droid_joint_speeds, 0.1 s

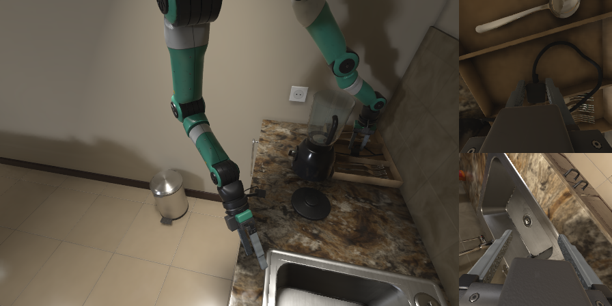R joints 17 -27 101 -1 -33 94, 261 -284 309, 64 -21 -74, -70 26 -67, 80. L joints 41 34 23 0 -53 69, 295 458 240, 5 4 -100, 94 34 6, 35. Torso joints 608. Base. Camera 382 -511 922, -50 54 -68, 74 67 -1

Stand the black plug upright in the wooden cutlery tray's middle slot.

[0.01, 0.00, 0.00, 0.01, 0.00, -0.01, 0.00, -0.02, -0.09, 0.15, 0.01, -0.01, 0.06, 1.00, 0.000, 0.000, 0.000, 0.00]
